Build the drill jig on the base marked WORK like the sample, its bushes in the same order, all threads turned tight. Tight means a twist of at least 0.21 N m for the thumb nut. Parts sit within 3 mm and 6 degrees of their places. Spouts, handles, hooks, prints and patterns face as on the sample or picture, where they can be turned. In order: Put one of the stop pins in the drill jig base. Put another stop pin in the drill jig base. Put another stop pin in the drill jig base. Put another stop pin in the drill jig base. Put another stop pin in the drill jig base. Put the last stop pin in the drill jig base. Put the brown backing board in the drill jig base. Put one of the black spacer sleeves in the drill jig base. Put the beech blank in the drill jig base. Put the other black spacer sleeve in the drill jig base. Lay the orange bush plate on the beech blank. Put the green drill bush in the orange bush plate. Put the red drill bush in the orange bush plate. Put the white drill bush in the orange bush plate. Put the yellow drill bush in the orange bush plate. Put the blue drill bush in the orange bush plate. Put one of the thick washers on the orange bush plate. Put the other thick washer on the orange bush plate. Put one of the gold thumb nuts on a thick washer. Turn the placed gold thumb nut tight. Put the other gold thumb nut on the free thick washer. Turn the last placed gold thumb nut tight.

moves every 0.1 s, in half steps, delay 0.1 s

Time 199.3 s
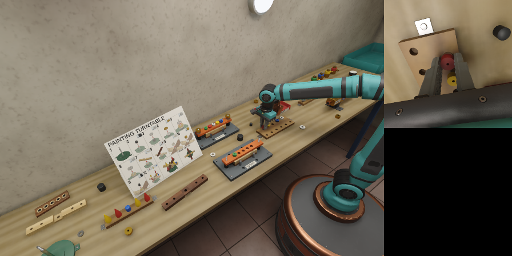C539 R586702484500600500450500587020

R481404473
R461408452
R443426428
R426450411
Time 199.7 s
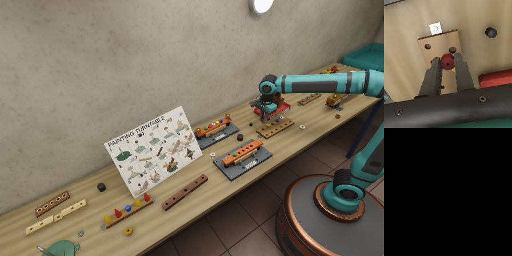C539 R580687477500600500450500587020

R420468403
R419476400
R417480399499500502500
R418482397
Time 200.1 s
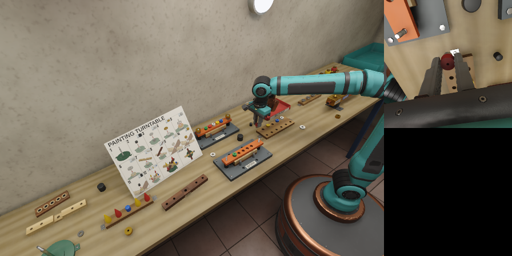C539 R566682461501600501450500587020

R417484399
R417486399
R416490398
R418500402
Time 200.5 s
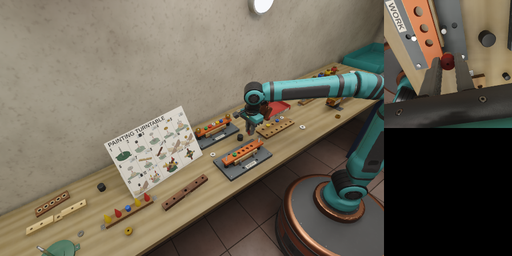C539 R551679443500600501450500587020

R423512405
R437528422
R458544445
R478548471
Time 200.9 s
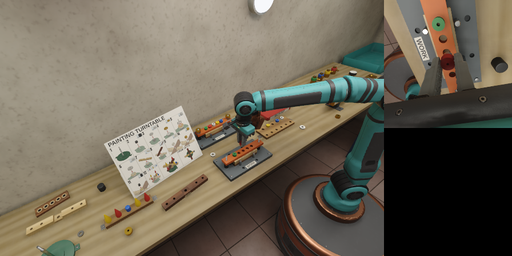C539 R539684429500600501450500587020

R493540489
R498524496
hold
hold
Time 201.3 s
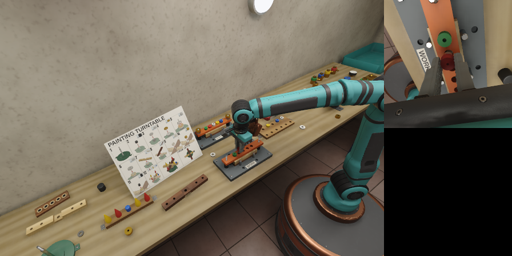C539 R538690428500600500450500587020

R503498499
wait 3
R502502501
R502508501
R502514501
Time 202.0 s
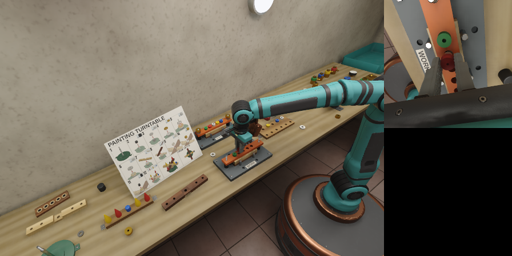C539 R538690428500600500450500587020

R501518498
R501520498
R501522498
R503522499
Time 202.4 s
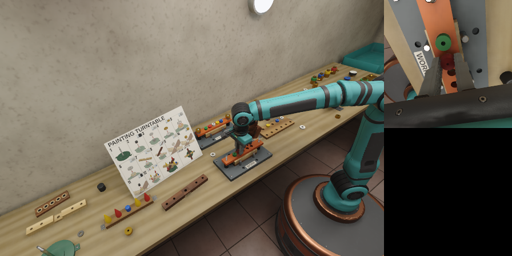C539 R538693428500600500450500587020

R503520499
R503514499
hold
R501506498
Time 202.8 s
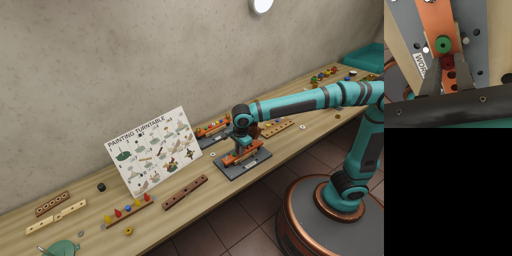C539 R538695428499600500450500587020

R501498498
hold
hold
hold
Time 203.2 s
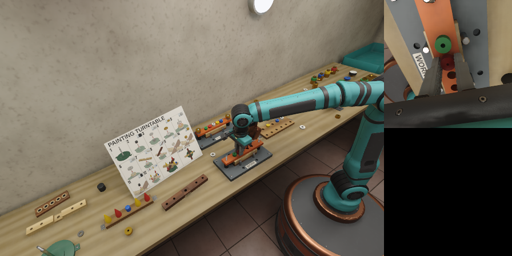C539 R538695428500600500450500587020

R503498499500500500515
hold
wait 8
R501492498
R501480498
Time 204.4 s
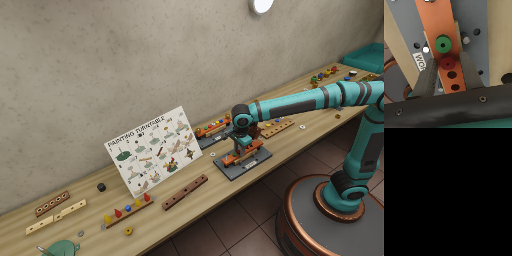C539 R538695428500600500450500587035

R509460505
R521442516
R545436538
R569446561
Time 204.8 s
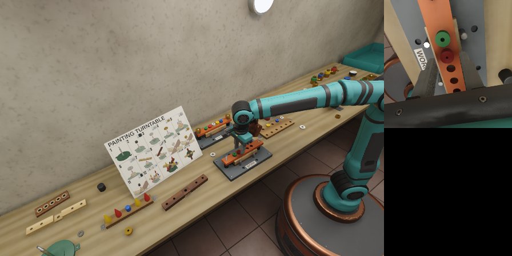C539 R540688430500600500450500587035

R589464582
R599482589
R602494591
R602500591
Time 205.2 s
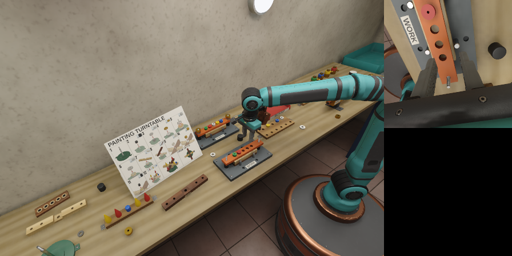C539 R555682444500600499450500587035

R602502591
R602504591
R602504591
R602504591
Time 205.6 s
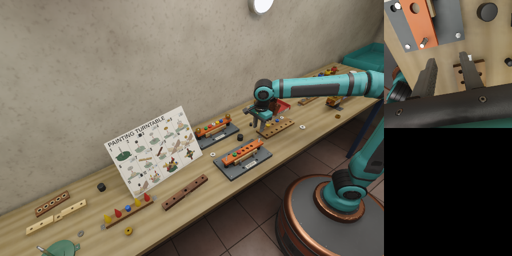C539 R572683460500600499450500587035

R602504591
R602502591
R600504590
R600504590
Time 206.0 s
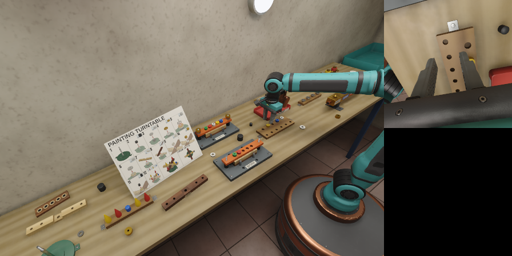C539 R590683476499600499450501587035

R600508590
R602510591
R598522587
R592538581
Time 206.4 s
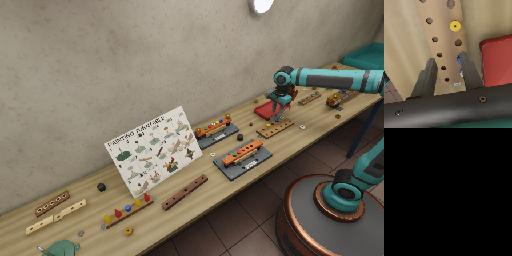C539 R608685492499600499450500587035

R573554565
R548564544
R525562524
R509548508
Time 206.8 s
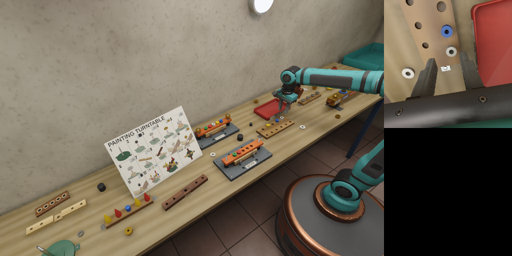C539 R620696504500600499450500587035

R503528502
R501512498
hold
hold
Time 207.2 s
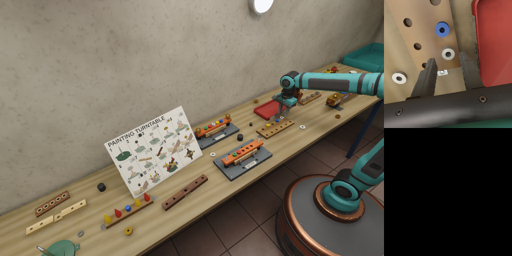C539 R620700504500600500450500587035

hold
R499504497
R499514497
R499526497
R501534498
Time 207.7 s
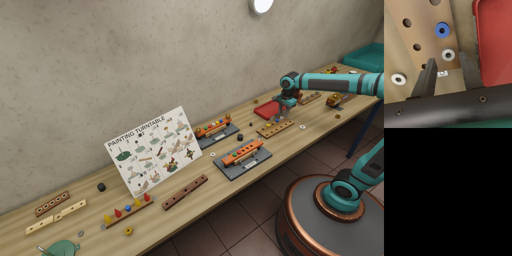C539 R620702504500600500450500587035

R501530498
R501522498
R499510497
hold
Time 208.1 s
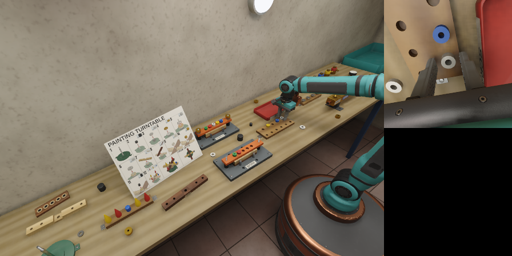C539 R620707504500600500450500587035

hold
hold
R501498498500500500465
hold
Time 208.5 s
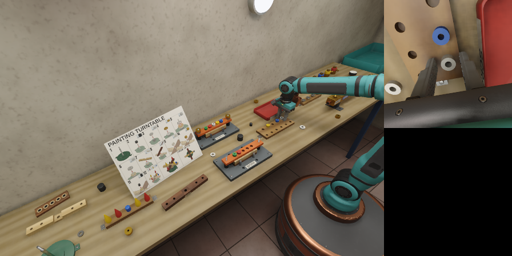C539 R620707504500600500450500587022

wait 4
R501496498
R501488498
R502472497
R502446497
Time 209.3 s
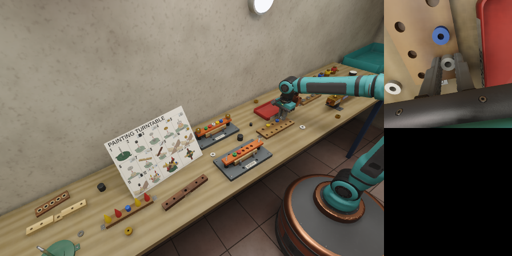C539 R620706504500600500450500587019

R497422494
R479410476
R454412455
R432430431
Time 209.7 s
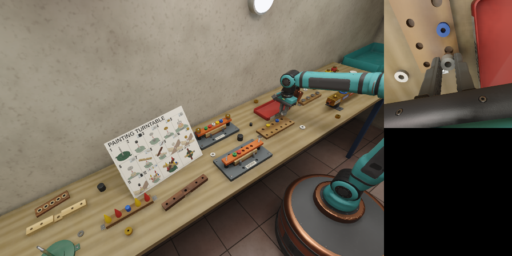C539 R618693502500600500450500587019

R414452416
R406470407
R403480405499500502500
R401484404
